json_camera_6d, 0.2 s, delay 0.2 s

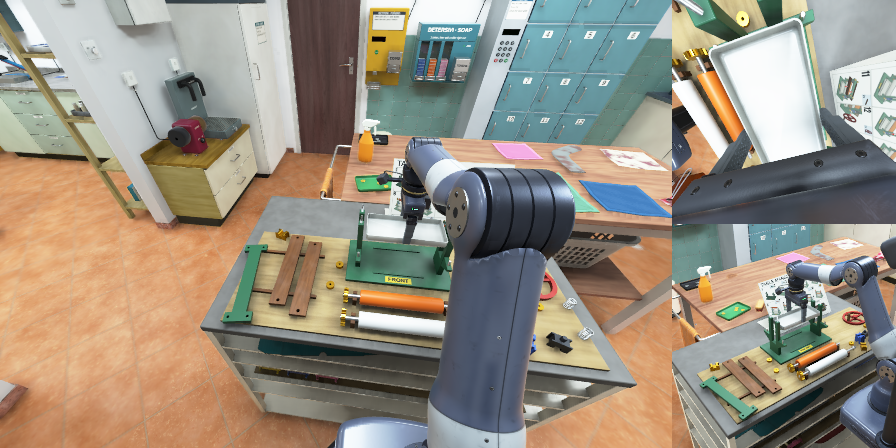R 197 8 728, -1 75 66, 13 -65 75, 96. Base. Camera 662, 0 -75 -66
{"arm": {"position": [0.197, 0.008, 0.728], "rotation": [-0.991, -0.090, 0.094, 0.130, -0.653, 0.746], "gripper": 0.096}, "base": [0.000, 0.000, 0.000]}

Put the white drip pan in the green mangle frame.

{"arm": {"position": [0.197, 0.056, 0.770], "rotation": [-0.992, -0.089, 0.094, 0.129, -0.653, 0.746], "gripper": 0.090}, "base": [0.000, 0.000, 0.000]}
